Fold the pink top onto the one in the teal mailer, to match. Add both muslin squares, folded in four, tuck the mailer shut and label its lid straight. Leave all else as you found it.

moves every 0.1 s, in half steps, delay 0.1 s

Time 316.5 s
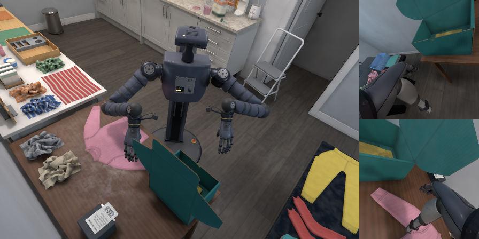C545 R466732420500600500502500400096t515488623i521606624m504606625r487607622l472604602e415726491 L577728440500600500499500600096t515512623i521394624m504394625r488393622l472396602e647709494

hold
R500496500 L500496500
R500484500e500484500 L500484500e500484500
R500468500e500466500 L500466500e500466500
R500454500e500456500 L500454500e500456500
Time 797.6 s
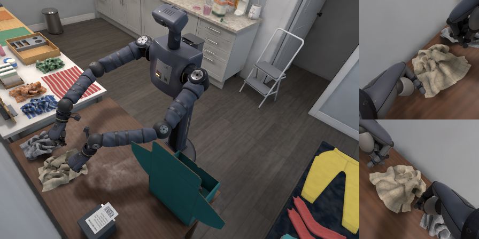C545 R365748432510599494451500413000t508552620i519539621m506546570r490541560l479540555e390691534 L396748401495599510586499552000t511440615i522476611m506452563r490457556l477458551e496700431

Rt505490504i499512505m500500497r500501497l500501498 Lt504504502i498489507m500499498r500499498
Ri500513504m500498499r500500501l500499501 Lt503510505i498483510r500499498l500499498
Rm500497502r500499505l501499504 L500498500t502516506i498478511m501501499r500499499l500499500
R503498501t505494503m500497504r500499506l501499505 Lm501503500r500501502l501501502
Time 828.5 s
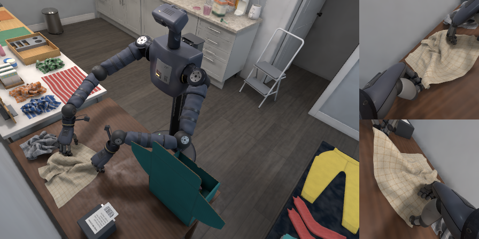C545 R373760436505600498489499401057t515510624i521581625m504583625r488582622l473584609e393698536 L422748404497600504581500559000t515458621i521452625m505459622r488453622l472451609e523710425

R501510502t500505500i500495500m500496500r500495500l500496500
Rt500505500i500495500m500496500r500495500l500496500
Rm500496500r500495500l500496500
R501508502t500505500i500496500m500496500r500495500l500496500
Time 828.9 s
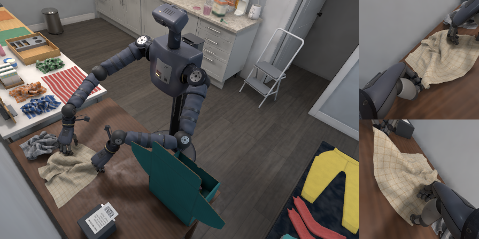C545 R373760436505600499489499401049t515513624i521575625m504578625r488577622l473579609e393698536 L422748404497600504581500559000t515458621i521452625m505459622r488453622l472451609e523710425

Rt500505500i500496500m500496500r500495500l500496500
Rt500505500i500496500m500496501r500494500l500496500
Rt500505500i500496500m500496501r500494500l500496500
R500510500t500505500i500496500m500496500r500494500l500495500
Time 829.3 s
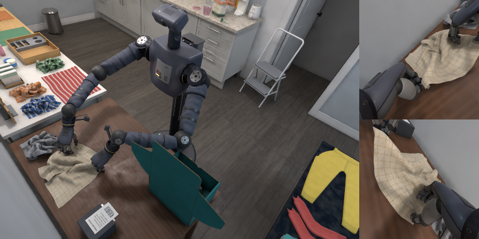C545 R373760436505600499489500401040t515516624i521570625m504573625r488569622l472574609e393698536 L422748404497600504581500559000t515458621i521452625m505459622r488453622l472451609e523710425

Rt500505500i500496500m500496500r500494500l500495500
Rt500505500i500496500m500496500r500494500l500495500
Rt500506500i500496500m500496500r500494500l500495500
Rt500506500i500496500m500496500r500494500l500495500
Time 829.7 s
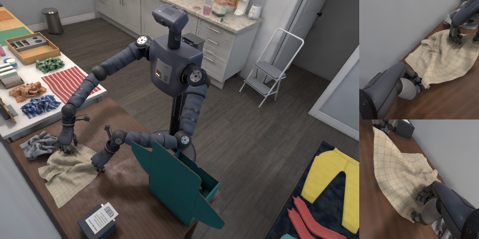C545 R373760436506600499489500401033t515519624i521565625m504568625r488562622l472567609e393698536 L422748404497600504581501558000t515458621i521452625m505459622r488453622l472451609e523710425

Rt500507500i500496501m500496501r500494500l500494500
R500510500t500507500i500496501m500496501r500494500l500494500
R500508500t500507500i500495500m500496500r500494500l500494500
Rt500507499i500493499m499495500r500494499l500494500
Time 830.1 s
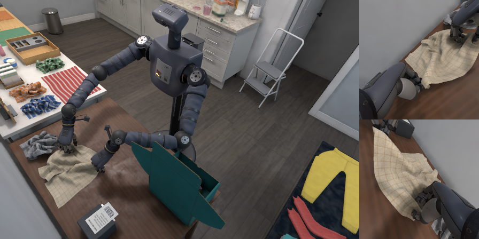C545 R373760436506600499489500401022t515524625i521560626m505563625r488555622l472560609e393698536 L422748404497600504581500558000t515458621i521452625m505459622r488453622l472451609e523710425

Rt500508499i500493499m499495500r500494499l500494500
R501510502t500507500i500494500m500495500r500495500l501494500
Rt500505500i500495500m500496500l501494500
Rt500505500i500495499m500496500l501495500
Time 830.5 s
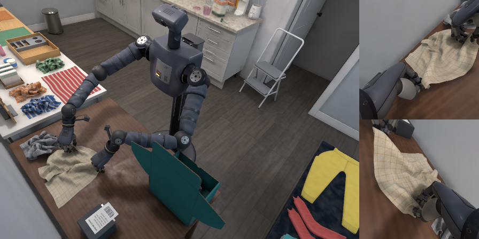C545 R373760436506600499489500401009t515531624i521553626m504557625r488548622l472553610e393698536 L422748404497600504581500559000t515458621i521452625m505459622r488453622l472451609e523710425

R500508500t500507500i500494499m500496501
Rm500496500
Rt500507499m500495500
Rt500503499m500495500
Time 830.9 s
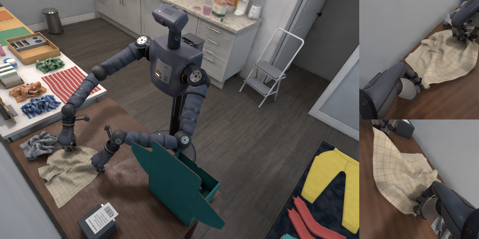C545 R373760436506600499489500401001t515534625i521549625m504552625r488547622l473549610e393698536 L422748404497600504581500559000t515458621i521452625m505459622r488453622l472451609e523710425

Rt500506499i500499500m500499500
Rt502523492i499490496m501497497
Rt504537482i498482491m501493495
Rt506544475i497476488m501490494
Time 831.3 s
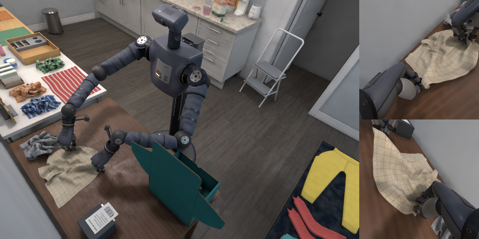C545 R373760436506600499489500401000t515538625i521550626m504549624r488547622l473549610e393698536 L422748404497600504581500559000t515458621i521452625m505459622r488453622l472451609e523710425

Ri497476487
R501510502t507541476
hold
R500508500
hold
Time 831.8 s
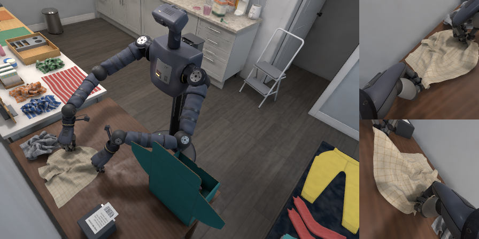C545 R373760436506600499489500401000t515540624i522550626m506550625r488547622l473549610e393698536 L422748404497600504581500559000t515458621i521452625m505459622r488453622l472451609e523710425

hold
hold
R501510502
hold
hold
R500508500
hold
hold
hold
R501510502
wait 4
R501496502
R500490504
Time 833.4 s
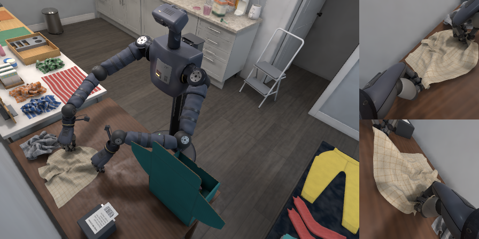C545 R373760436505600499489500401000t515540624i522550626m506550625r488547622l473549610e393698536 L422748404497600504581500559000t515458621i521452625m505459622r488453622l472451609e523710425

R499484503
R500480504
R502478508
R502480513501502502500
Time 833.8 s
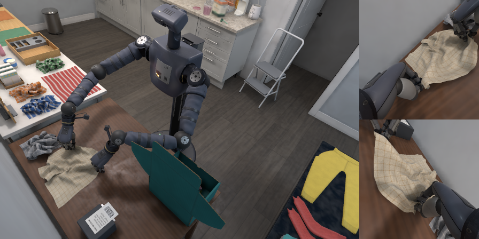C545 R373756438506600499490500401000t515540624i522550626m506550625r488547622l473549610e391697538 L422748404497600504581500559000t515458621i521452625m505459622r488453622l472451609e523710425

R500482513501504502500
R500482513500504500500
R500482513
R502482513502502499500
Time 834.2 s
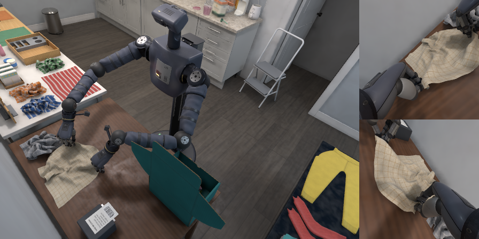C545 R373752440505600499487500401000t515540624i522550626m506550625r488547622l473549610e388696542 L422748404497600504581500558000t515458621i521452625m505459622r488453622l472451609e523710425

R502488508
hold
hold
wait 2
R499474507498504501500 L498476505
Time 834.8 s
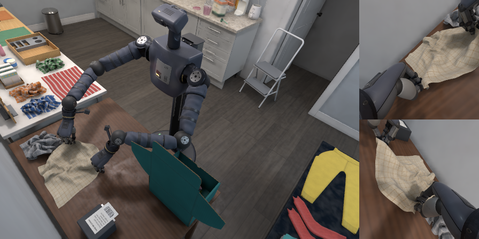C545 R373751442505600500486501401000t515540624i522550626m506550625r488547622l473549610e388695543 L422748404497600504581500559000t515458621i521452625m505459622r488453622l472451609e523710425

R497448517497506499500 L497454513500502500500
R496436522497506499500 L498444514
R496438522500506500500 L498446514502504499500
R495438521500506500500e482468522 L496446511
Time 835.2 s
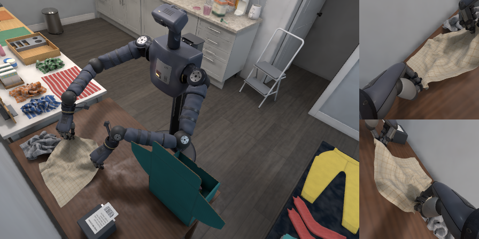C545 R373742444505600498483499401000t515540624i522550626m506550625r488547622l473549610e385692548 L421741406497600504582500558000t515458621i521452625m505459622r488453622l472451609e522708424

R496440520500506500500 L496446513500504500500
R498442523500506500500 L497444517
R500440527500506500500 L498442523500504500500
R501442529 L499442525
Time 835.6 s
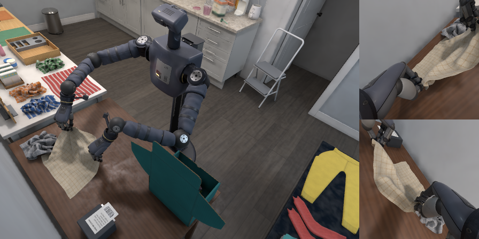C545 R372727450505600498478499402000t515540624i522551626m506550625r488547622l473549610e381685555 L421727409497600504583500555000t515458621i521452625m505459622r488453622l472451609e519703422

R503442528502504499500 L501442524502504499500
R503442528502506499500 L500442522
R501442529500506500500 L500444522500504500500
R501444529500504500500 L499444525
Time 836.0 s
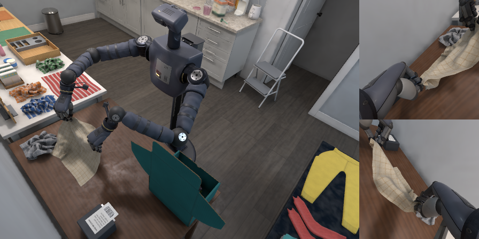C545 R373716455505600498475500403000t515540624i522551626m506550625r488547622l473549610e379681559 L421716414497600505584500554000t515457621i521452625m505459622r488453622l472451609e517700421

R501442529500504500500 L501442524499504498500
R505444527 L504442525
R509446527500502500500e495472521 L508444525500504500500e491474491
R511444526500502500500e494470519 L510446524e491472491
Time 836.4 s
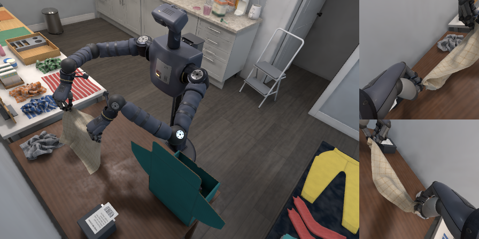C545 R373702462505600498472499404000t515540624i522551626m506550625r488547622l473549610e378675564 L421702420498600505586500551000t515457621i521452625m505459622r488453622l472451609e513693419

R512444528502502499500 L512446523500504500500
R510446529502502499500 L511444526
R507446528 L509444527502504499500
R509446527500502500500 L509446527502504499500
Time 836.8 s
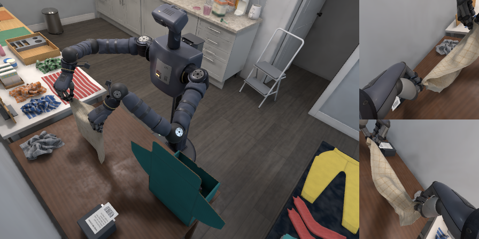C545 R375692467505600498470500405000t515540624i522551626m506550625r488547622l473549610e377671567 L423692424497600504587500549000t515457621i521452625m505459622r488453622l472451609e511689418

R510448524 L510450524
R506468517500502500500 L507468514500502500500
hold
hold
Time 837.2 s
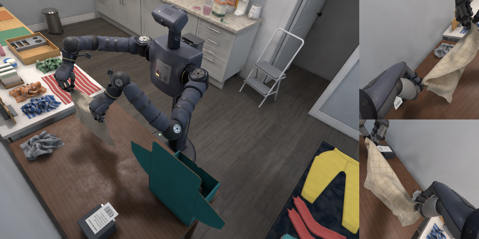C545 R377682473505600498469499405000t515540624i522551626m506550625r488547622l473549610e377667570 L425682429498600505588500547000t515457621i521452625m505459622r488453622l472451609e507684418

hold
hold
hold
hold
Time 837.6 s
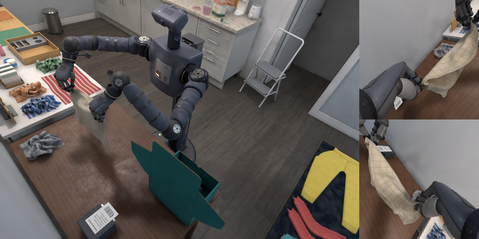C545 R377682472505600498469499405000t515540624i522551626m506550625r488547622l473549610e377667570 L425682429498600505588500547000t515457621i521452625m505459622r488453622l472451609e507684418

hold
hold
hold
hold
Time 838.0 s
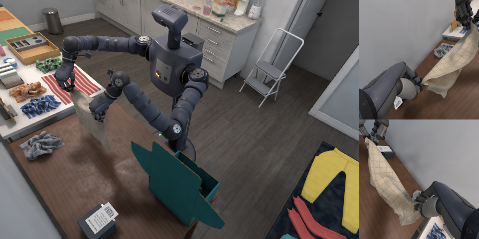C545 R377682472505600498469499405000t515540624i522551626m506550625r488547622l473549610e377667570 L425682429498600505588500547000t515457621i521452625m505459622r488453622l472451609e507684418

hold
hold
hold
hold
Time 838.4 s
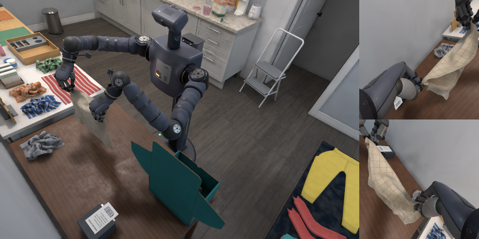C545 R377682472505600498469499405000t515540624i522551626m506550625r488547622l473549610e377667570 L425682429498600505588500547000t515457621i521452625m505459622r488453622l472451609e507684418

hold
hold
hold
hold
